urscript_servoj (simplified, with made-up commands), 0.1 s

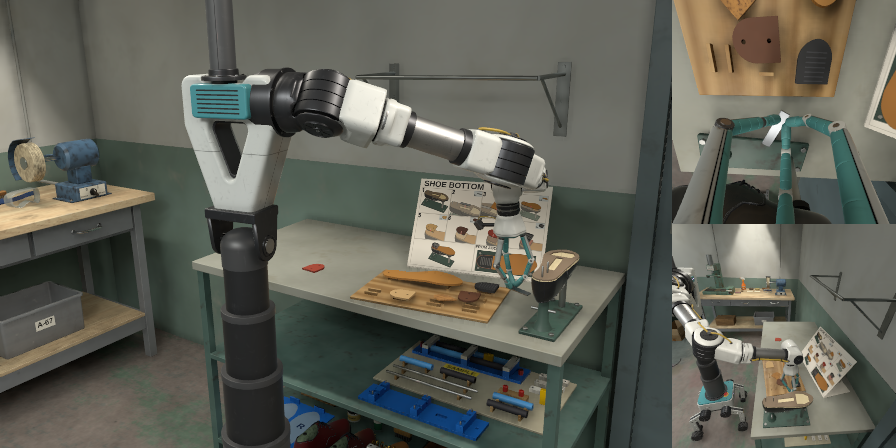R joints 55 56 -69 63 -110 70 -144, 583 -469 864, 8 -9 -99, 87 -47 11, 5, tips 0 -12 199, 5 6 198, -3 6 199. Torso joints 507. Base. Camera -1046 -798 1501, 85 45 -27, 46 -88 -3
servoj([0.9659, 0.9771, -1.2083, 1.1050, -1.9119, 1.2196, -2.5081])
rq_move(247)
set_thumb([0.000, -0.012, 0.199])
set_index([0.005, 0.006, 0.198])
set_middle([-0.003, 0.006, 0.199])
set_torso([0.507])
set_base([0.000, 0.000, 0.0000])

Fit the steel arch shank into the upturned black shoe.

servoj([0.9308, 1.1007, -1.2081, 1.3807, -2.0570, 1.1047, -2.2071])
rq_move(255)
set_thumb([0.000, 0.001, 0.194])
set_index([-0.006, -0.004, 0.192])
set_middle([0.010, -0.006, 0.192])
set_base([0.000, 0.000, 0.0001])
